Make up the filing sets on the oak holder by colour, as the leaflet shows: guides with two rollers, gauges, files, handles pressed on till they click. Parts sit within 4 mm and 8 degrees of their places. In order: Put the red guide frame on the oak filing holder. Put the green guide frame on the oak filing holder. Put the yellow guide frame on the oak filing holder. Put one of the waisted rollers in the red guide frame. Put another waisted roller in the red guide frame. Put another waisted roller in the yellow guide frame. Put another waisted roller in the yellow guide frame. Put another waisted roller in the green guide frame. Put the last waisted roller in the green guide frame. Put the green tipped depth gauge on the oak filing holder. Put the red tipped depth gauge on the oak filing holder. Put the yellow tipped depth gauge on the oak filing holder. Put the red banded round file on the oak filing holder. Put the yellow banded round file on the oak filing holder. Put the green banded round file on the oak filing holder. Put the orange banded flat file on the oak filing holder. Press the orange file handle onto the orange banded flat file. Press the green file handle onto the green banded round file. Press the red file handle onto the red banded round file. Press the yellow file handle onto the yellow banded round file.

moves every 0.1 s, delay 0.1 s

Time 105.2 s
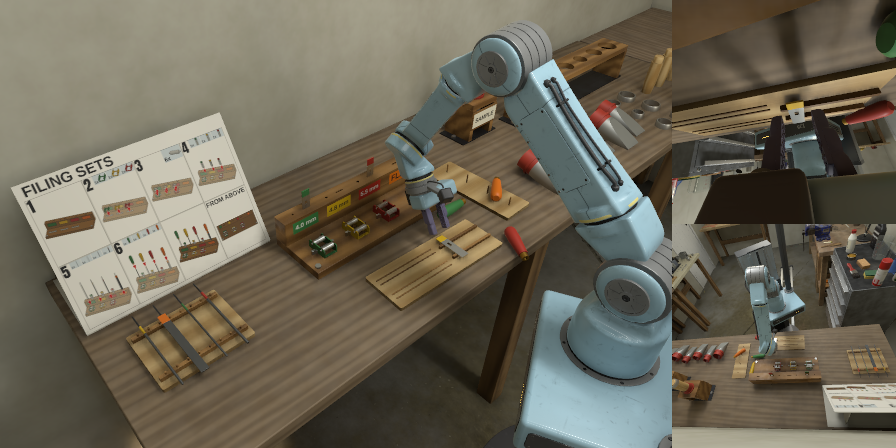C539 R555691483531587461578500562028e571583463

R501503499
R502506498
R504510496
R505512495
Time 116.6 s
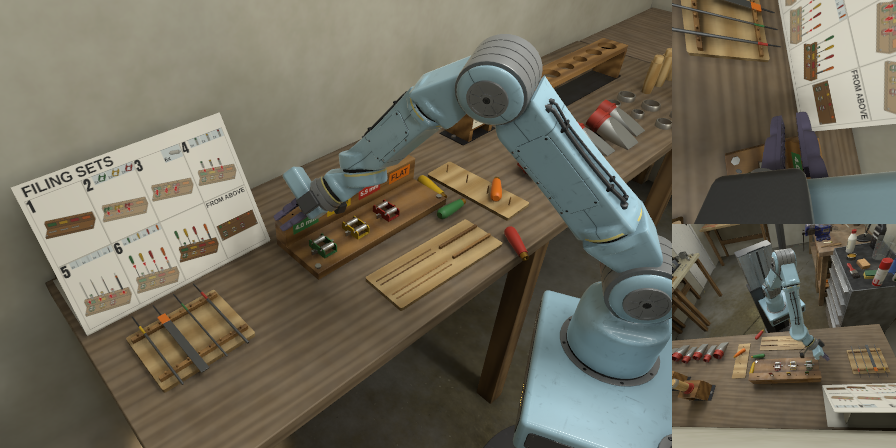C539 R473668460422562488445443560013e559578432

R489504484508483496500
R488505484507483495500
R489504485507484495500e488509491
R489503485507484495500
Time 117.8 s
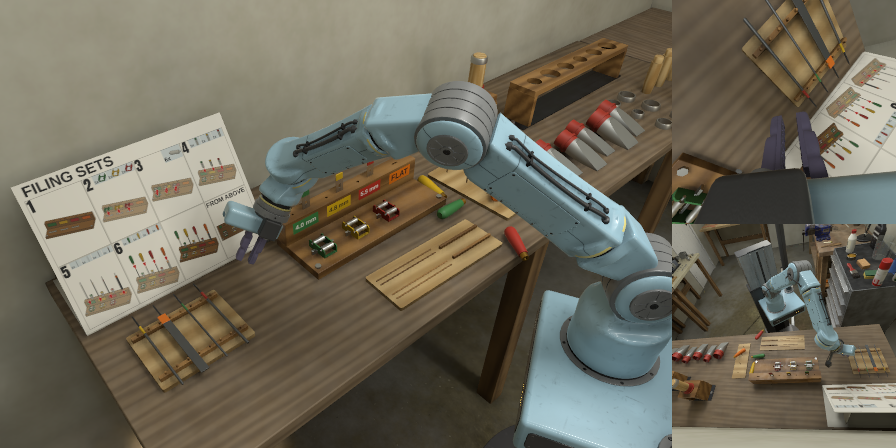C539 R459673441457583466415449484013e544591423

R489504486508483495500
R490504486507484495500
R490504486507484495500
R489506487507485496500
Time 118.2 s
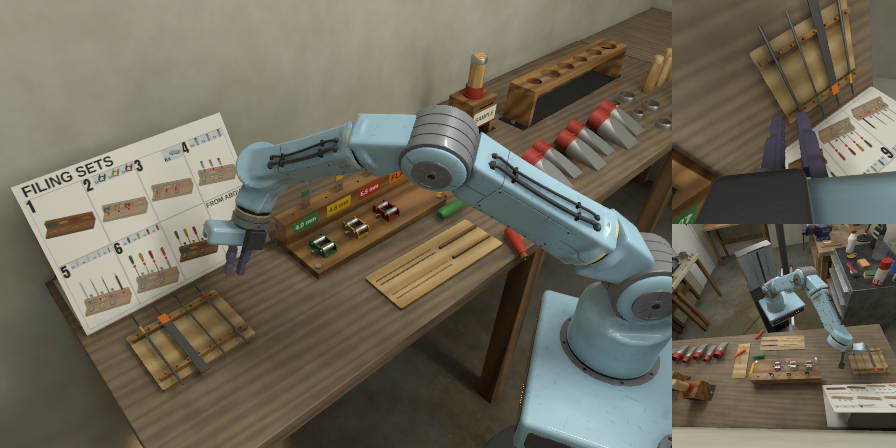C539 R455675434472590467419459457013e539599420

R490509488506486496500
R492516490505489497500
R494523492504492498500
R497526495
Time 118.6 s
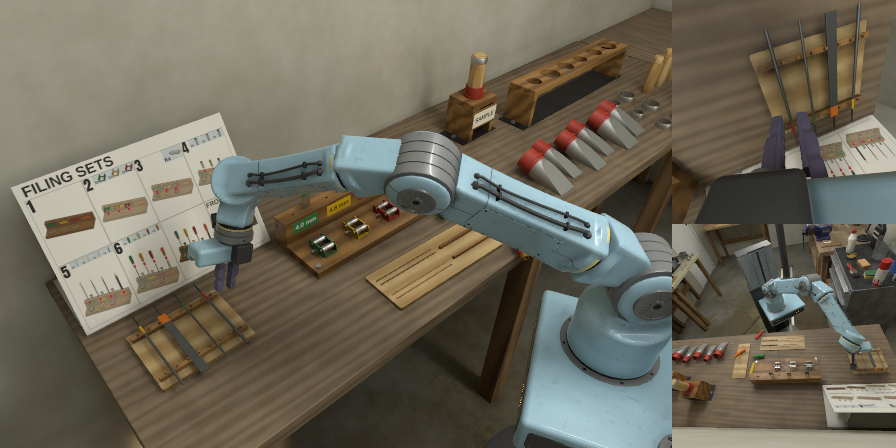C539 R451680430483594471427468440013e533608418

R498526497500499500500
R499520499
R499512499
R500505500
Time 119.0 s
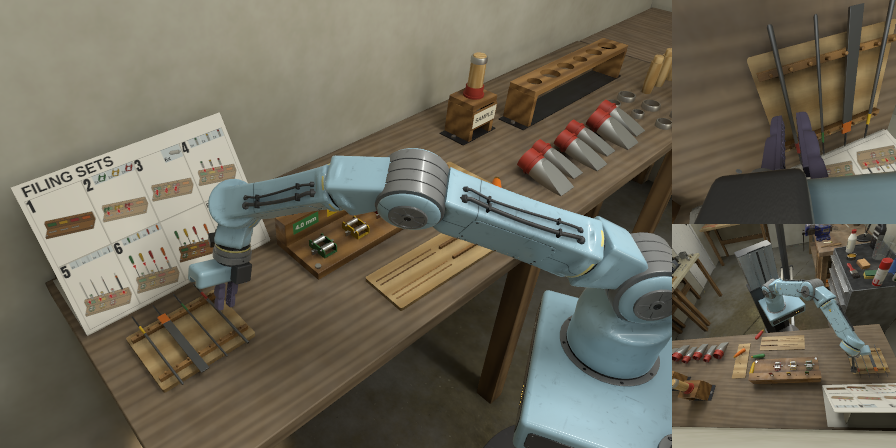C539 R450690428484594471428469438013e530614417

hold
R500500500
hold
R500500500
R499503499
R499506498
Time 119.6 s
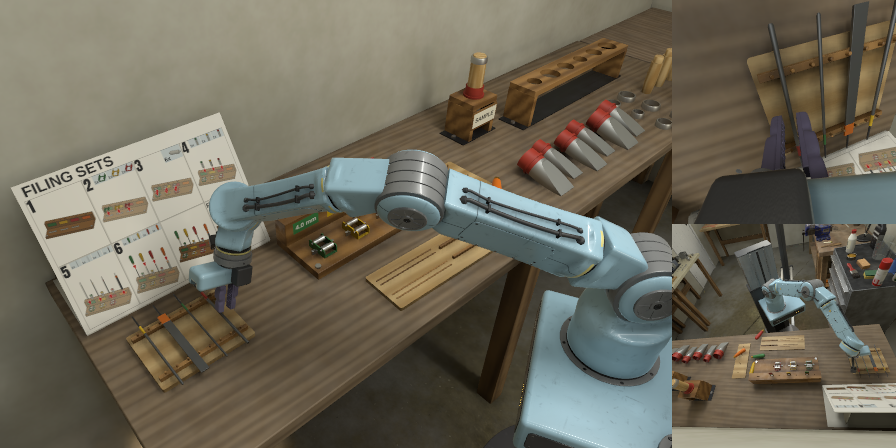C539 R450691428484594471428468438013e530615417

R497510496
R496512495
R497510496
R498505497
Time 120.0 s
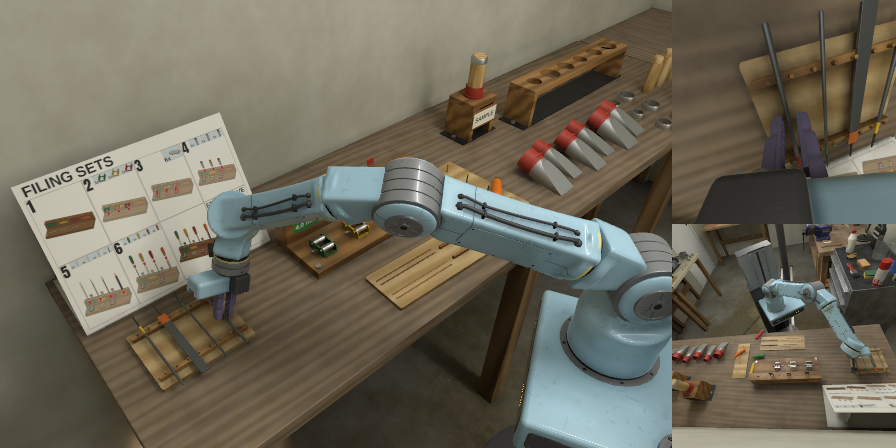C539 R449695427484594471428468438013e529618417

R498502498
hold
hold
R501499500500500500487
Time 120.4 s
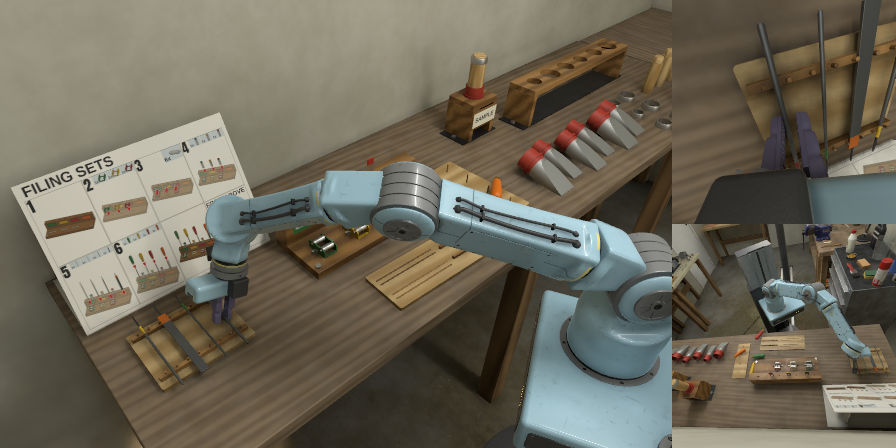C539 R448696426484594471428468438013e528619416

hold
R500500500
hold
hold
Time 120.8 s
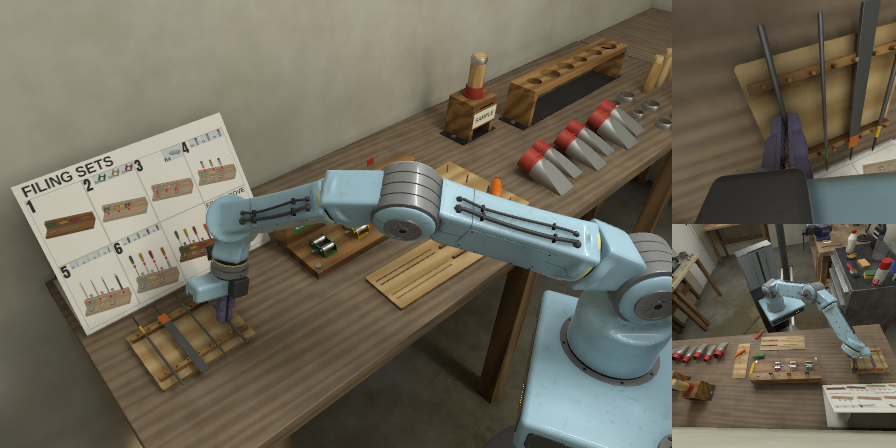C539 R448696426484594471428468438004e529619416

hold
R500489500
R500476500
R500465500
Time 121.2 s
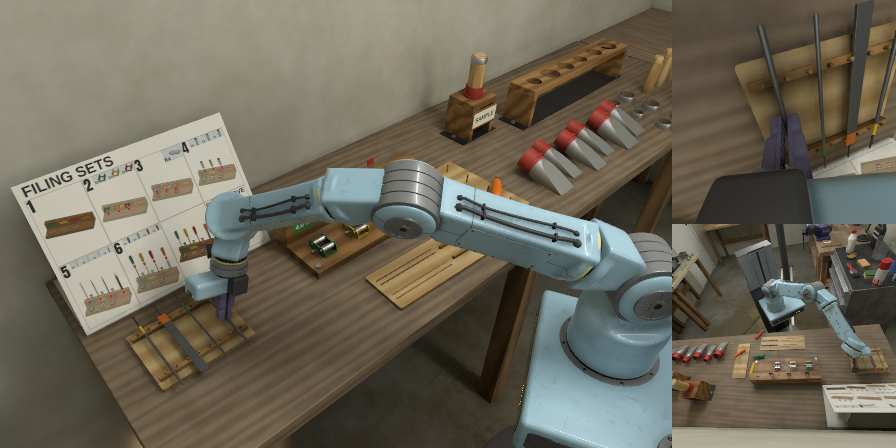C539 R448693426484594471428468438004e529618416

R500463500
R501464502501499501500
R503466504501498502500
R507472509502497504500
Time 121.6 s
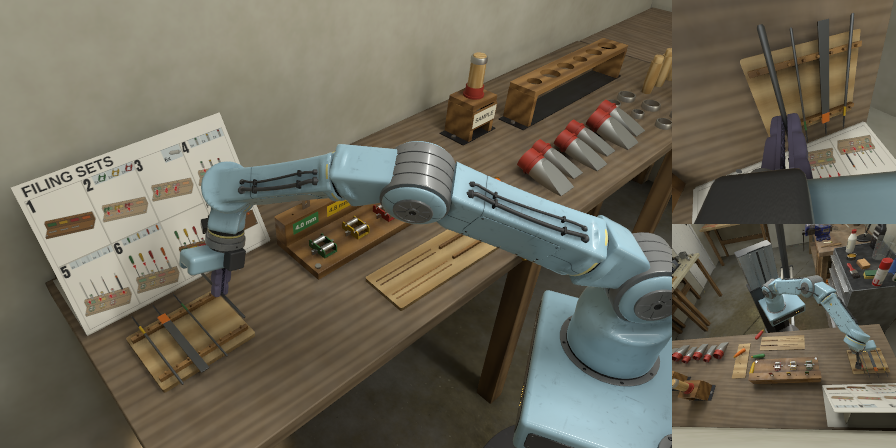C539 R449677427483594472429468437004e532610416

R511478516504495506500
R516484523506492509500
R519489527508490511500
R521491529508489513500
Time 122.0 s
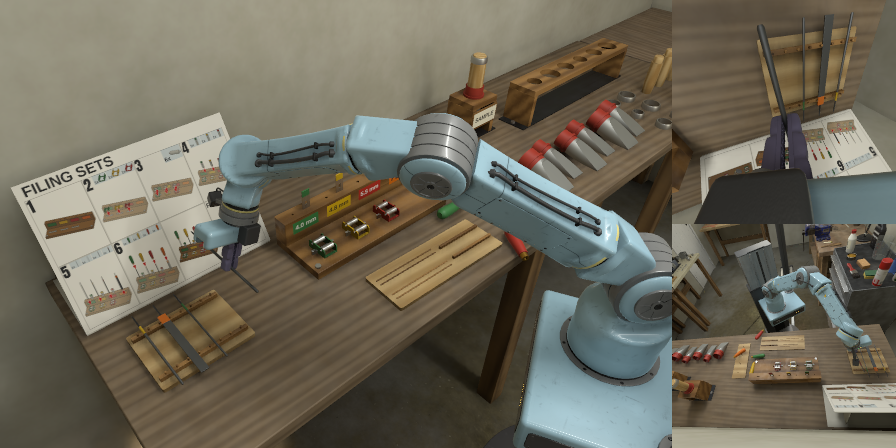C539 R454669434475594476440465428004e538599416

R521491530508489513500
R521491531508489513500
R521491530508490512500e523476516
R521491529509490512500
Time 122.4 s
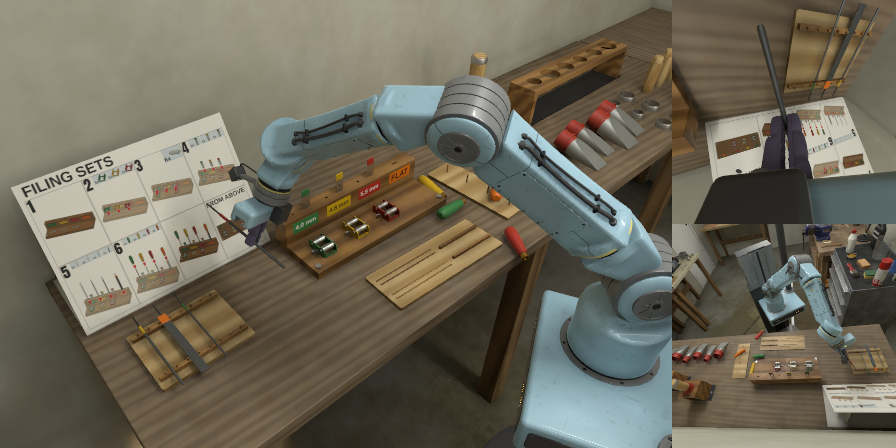C539 R463665447460590482459465416004e547587419

R521490529509489513500
R521491529508488513500
R521491530508489513500
R521491530508491513500
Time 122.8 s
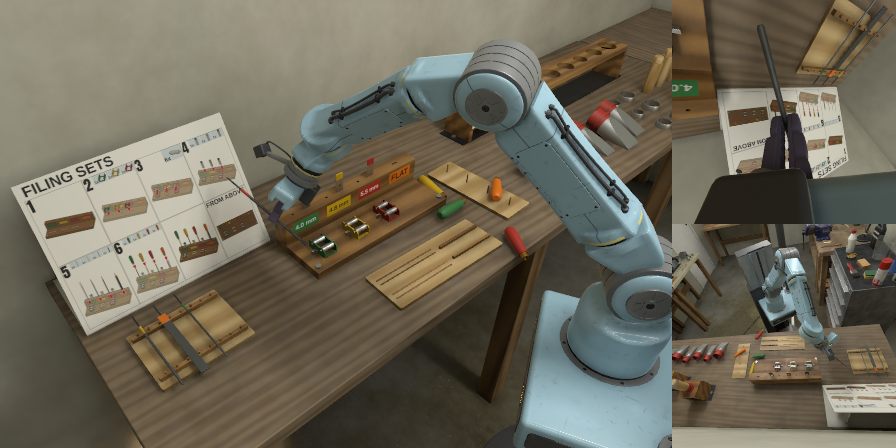C539 R472661460445582485480470407004e557578428

R521491529508493513500
R522493530508497512500
R521495530509501512500
R520497529509505513500
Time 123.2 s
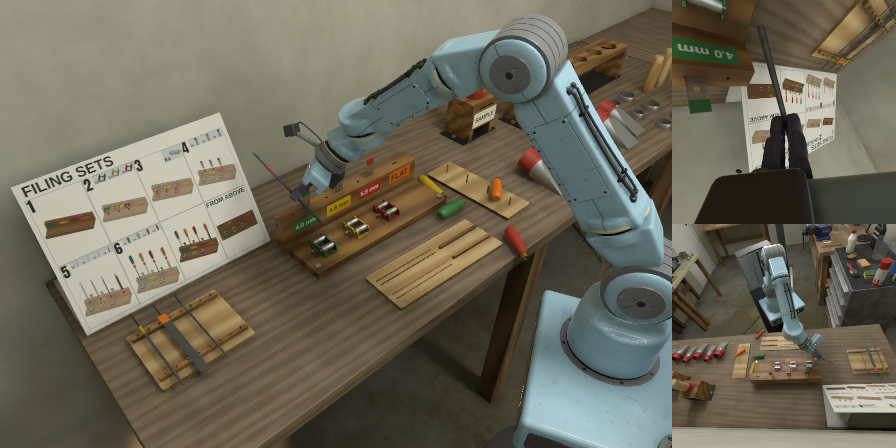C539 R481657473431572491491479403004e567573437

R519498528508508512500
R518499527507509511500
R518498527507509511500
R519498529508510512500
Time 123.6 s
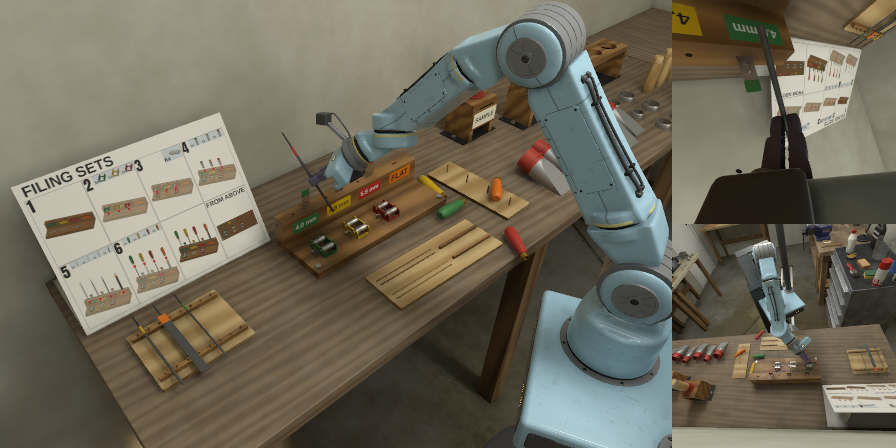C539 R489657486419559507482488402004e574570443

R520497531508510512500
R522497532508511513500
R523497532508512513500
R523497532509512513500
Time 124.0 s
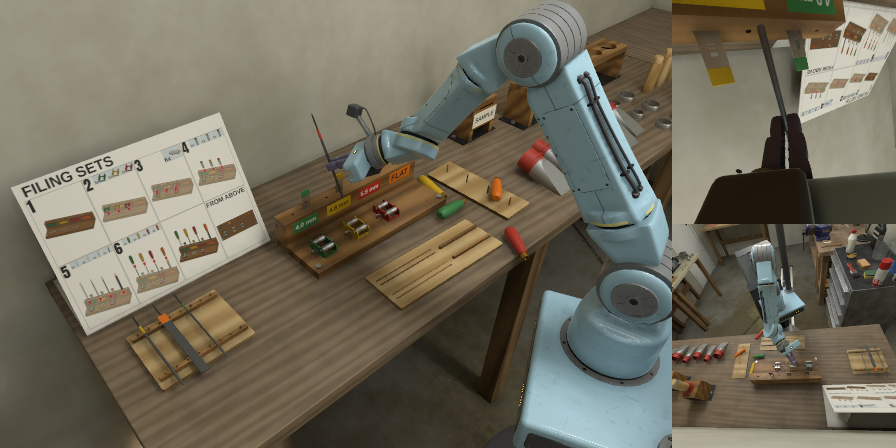C539 R499655499413541526469494405004e575571445

R522497532509511513500
R522498531508511513500
R523499531508511513500
R518503523507508510500
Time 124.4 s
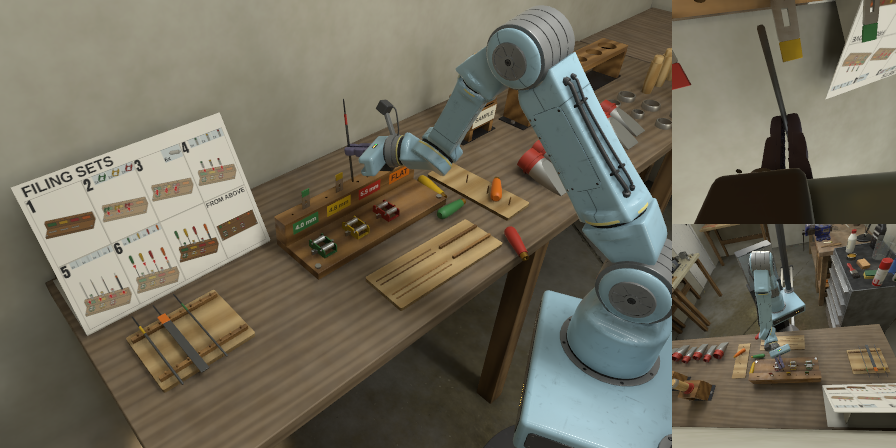C539 R508654513413520545454498411004e573574451

R510509513504505506500
R503510506
hold
R500501500
